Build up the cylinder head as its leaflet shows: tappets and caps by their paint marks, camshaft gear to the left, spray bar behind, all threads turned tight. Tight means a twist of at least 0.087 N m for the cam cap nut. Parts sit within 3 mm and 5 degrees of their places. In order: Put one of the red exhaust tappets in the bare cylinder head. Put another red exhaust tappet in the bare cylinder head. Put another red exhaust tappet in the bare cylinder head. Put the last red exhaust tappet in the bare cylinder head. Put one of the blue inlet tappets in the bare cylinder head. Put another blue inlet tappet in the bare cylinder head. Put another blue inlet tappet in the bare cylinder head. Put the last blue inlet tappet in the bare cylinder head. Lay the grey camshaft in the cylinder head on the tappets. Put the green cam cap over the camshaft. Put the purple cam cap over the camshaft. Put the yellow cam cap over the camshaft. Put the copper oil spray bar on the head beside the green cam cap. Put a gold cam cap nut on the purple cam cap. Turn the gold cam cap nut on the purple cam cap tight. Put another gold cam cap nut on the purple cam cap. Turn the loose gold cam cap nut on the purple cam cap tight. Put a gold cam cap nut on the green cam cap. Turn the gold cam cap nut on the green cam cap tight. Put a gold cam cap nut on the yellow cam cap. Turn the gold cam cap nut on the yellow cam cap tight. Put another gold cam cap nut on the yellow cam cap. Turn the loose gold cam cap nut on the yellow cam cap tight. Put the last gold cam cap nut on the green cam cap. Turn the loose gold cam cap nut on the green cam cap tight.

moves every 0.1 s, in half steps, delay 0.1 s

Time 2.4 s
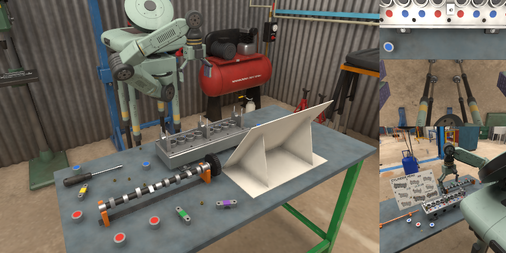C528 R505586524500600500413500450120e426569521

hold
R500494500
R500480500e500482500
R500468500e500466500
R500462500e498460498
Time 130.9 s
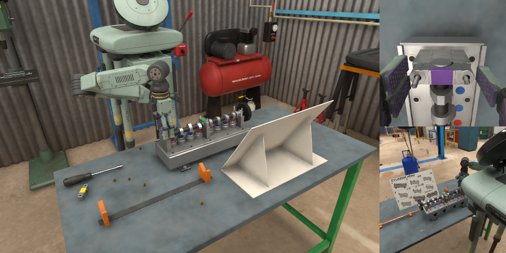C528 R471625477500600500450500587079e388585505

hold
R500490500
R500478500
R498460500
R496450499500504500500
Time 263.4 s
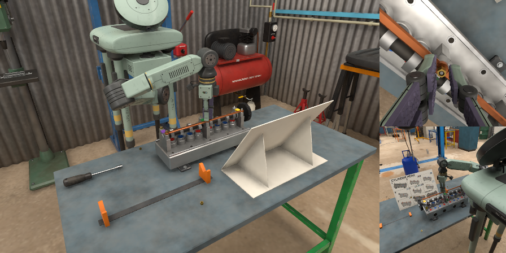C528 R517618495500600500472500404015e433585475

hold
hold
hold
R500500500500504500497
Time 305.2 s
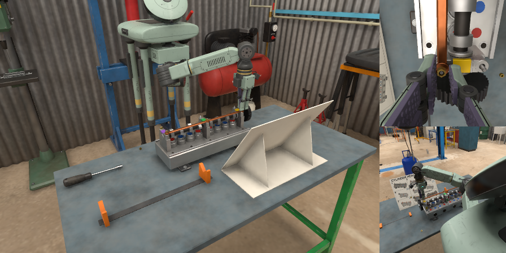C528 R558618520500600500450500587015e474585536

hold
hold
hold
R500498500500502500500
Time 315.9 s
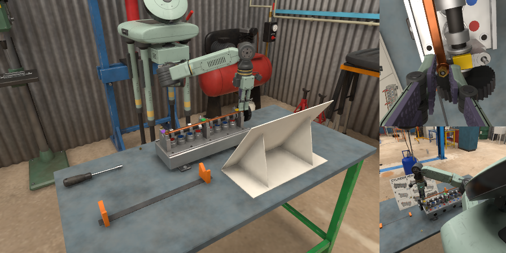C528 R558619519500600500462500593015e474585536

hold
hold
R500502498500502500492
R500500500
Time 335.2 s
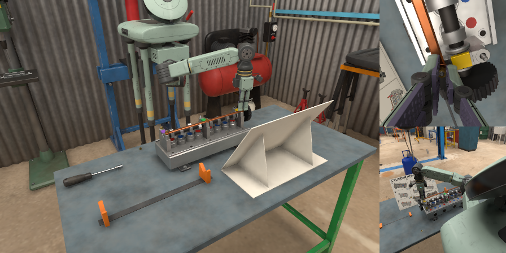C528 R558619520500600500487500599007e473582537

R500496500500608500500
R500496500498608500500
R500496500498604500500
R500496500500604500500e501488506
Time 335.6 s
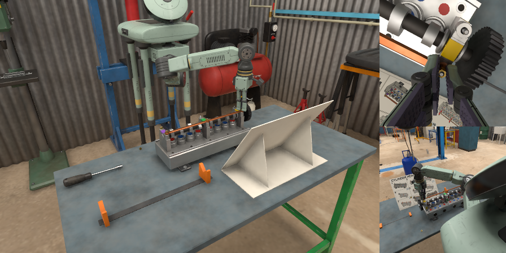C528 R558619520500600500559500581007e472577539

R500496498500608500500e502498502
R500496498500608500500
R500496498500608500500e502498500
R500496498500606500500
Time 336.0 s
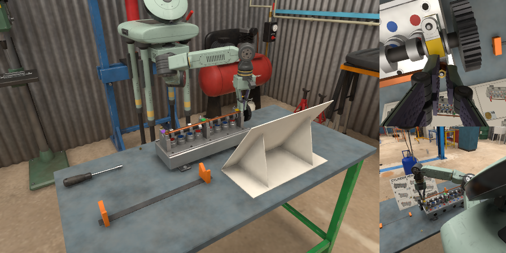C528 R559619520500600500598500517007e472575541

R498496498500606500500e502504498
R498496500498606500500e502506498
R498496500500604500500
R498496500500594500500e502498500
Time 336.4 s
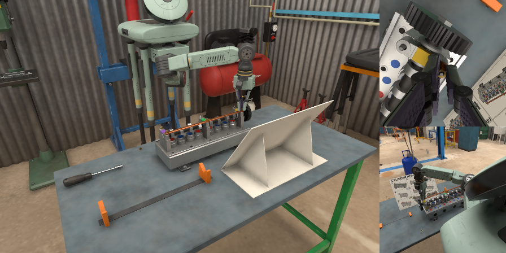C528 R559619519500600500583500444007e472576540

R498496500500574502500e504504497
R498496500500548502500
hold
hold
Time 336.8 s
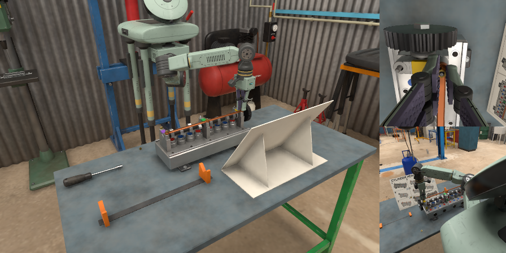C528 R558619519500600500550500413007e473575540

hold
R500500500500500500500
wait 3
R500500500500500500508
hold
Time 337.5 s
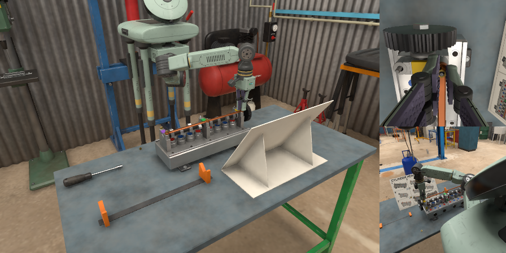C528 R558619519500600500550500413007e473575540

hold
hold
R498498500500494500500
R498496502500476500500
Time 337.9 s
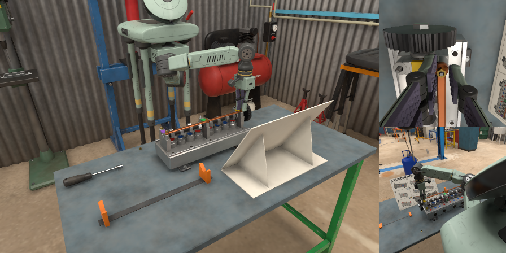C528 R558619519500600500550500413015e473575540

R498496502500454500500
R500496500500430500500
R500498500500416500500
R500500500500412500500
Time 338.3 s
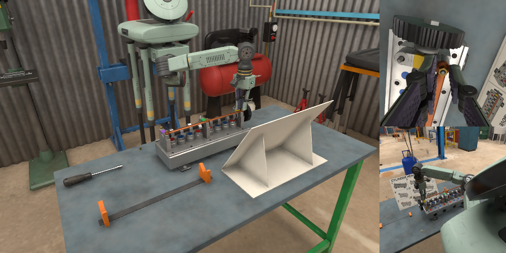C528 R558618520500600500574500432015e472577539

R500500500500412500500
R500500500500424500500
R502500500500444500500
R502500502500468500500
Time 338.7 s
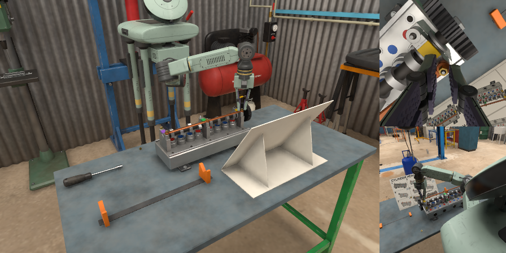C528 R558618519500600500599500486015e473581538

hold
hold
R500500498500502500485
hold
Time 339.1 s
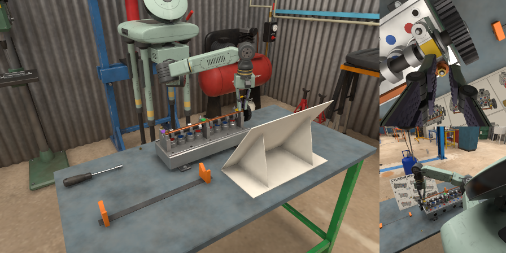C528 R559618520500600500600500500015e473582537

R500500500
hold
hold
hold
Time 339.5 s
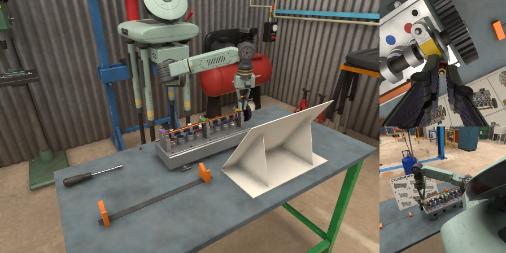C528 R559618520500600500600500500008e473582537

hold
hold
hold
R498502498500514502500
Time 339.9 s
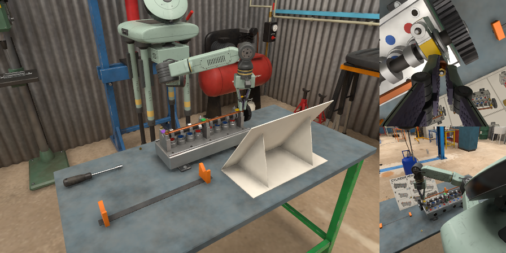C528 R559618520500600500600500500006e473582537

R500504498500538502500
R500504498500548500500e498496502
R500504498500546500500
R500504498500538500500
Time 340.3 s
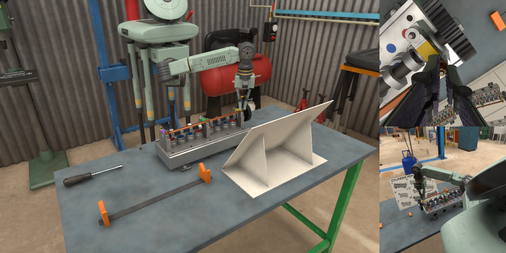C528 R559618520500600500598500480006e474581538

R498504498500530500500
R498504498500520500500
hold
hold
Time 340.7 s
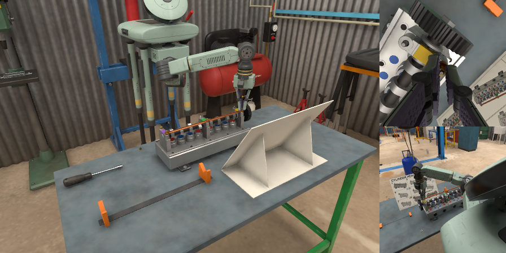C528 R559618519501600500592500460006e473580538

R500500500500500500500
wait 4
R500500500500500500510
R500500500500500500509
hold
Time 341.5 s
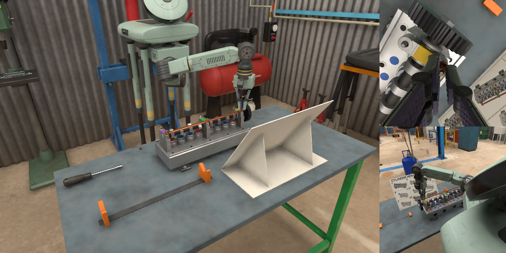C528 R559618519501600500591500459006e473580538

hold
hold
hold
R500490498500502502500
R498476500
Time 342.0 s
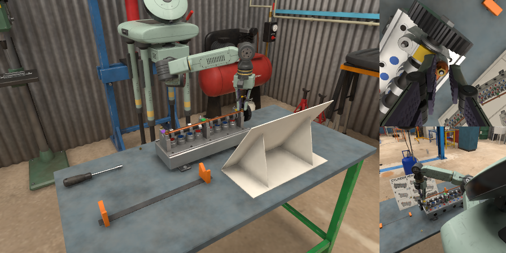C528 R559618519501600500591500459015e473580538

R500462510500492500500
R500456524500480500503
R500464553498472500503
R499482584500470500500
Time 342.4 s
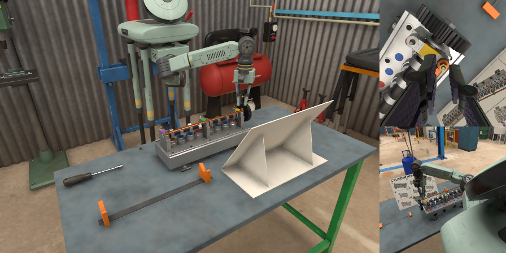C528 R558612522500600500593500464016e474576540

R499496606500472500500
R500508610500476500500
R501524612500472502500
R500538608502468502503e506518491
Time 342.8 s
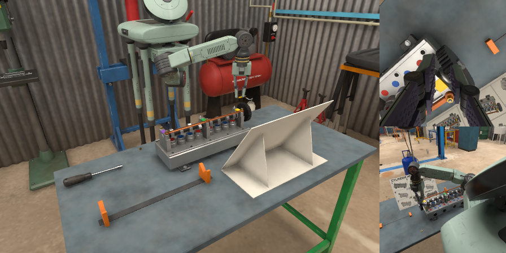C528 R559610541500600499599500483018e472574541

R500558596502464500500
R501576581502462500500
R499594561502462502500
R500604543502466502500
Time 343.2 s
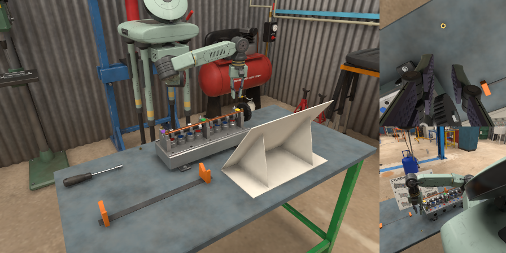C528 R559621561500600499600500508021e473579539

R500606522502472500500
R500600512502478500503e503558481
R499586504502488500500e499550486
R500574502e500540490
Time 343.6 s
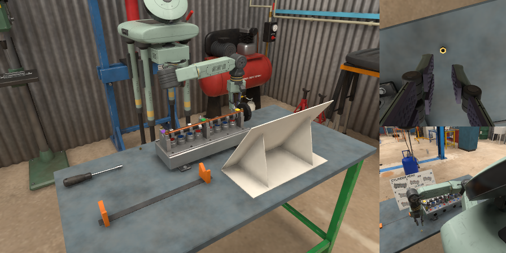C528 R558642567499600500596501529022e475589535

R500554498
R500538500
R498518500
R500506500
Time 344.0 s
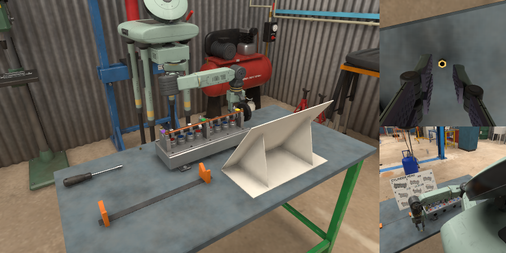C528 R558655567499600500595501531024e475596533

hold
hold
hold
R498508502
R498516502
